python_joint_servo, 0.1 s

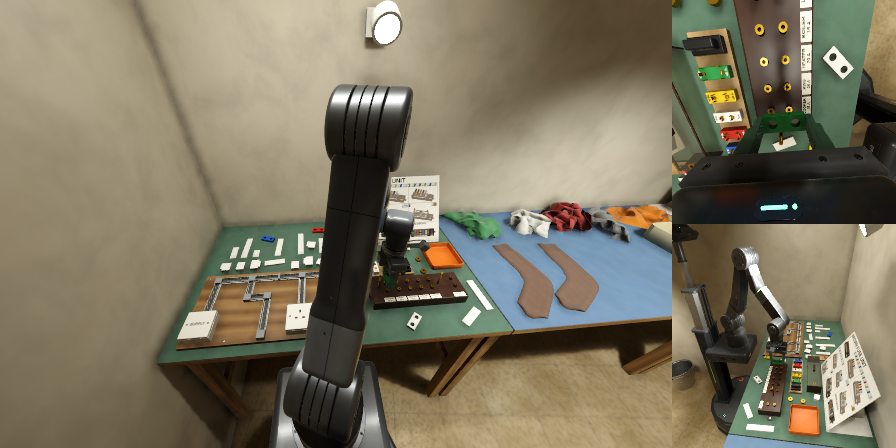R joints 23 32 105 0 44 65, 394 -217 102, -1 0 -100, -100 -2 1, 57. Torso joints 469. Base. Camera -83 -7 704, 79 -6 -61, -7 -100 0
arm.servo_j([0.410, 0.552, 1.835, -0.005, 0.761, 1.143])
arm.gripper.move(0.057)
torso.move(0.469)
base.move(0.000, 0.000, 0.000)

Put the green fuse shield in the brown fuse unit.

arm.servo_j([0.404, 0.605, 1.836, 0.000, 0.696, 1.152])
arm.gripper.move(0.051)
